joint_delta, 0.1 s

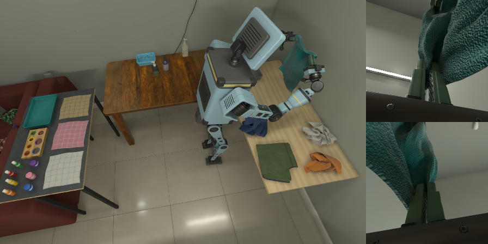R joints 63 -4 -7 78 109 -64 -52, 551 -2 1358, 3 88 47, -100 1 5, 4. L joints 76 42 -47 75 -4 60 103, 549 194 1357, 4 -89 46, 100 1 -7, 7. Torso joints 509. Base. Camera -406 -939 2207, 5 55 -83, 99 -14 -4

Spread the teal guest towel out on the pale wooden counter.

R474521493565482532592496 L487523494568513433535501
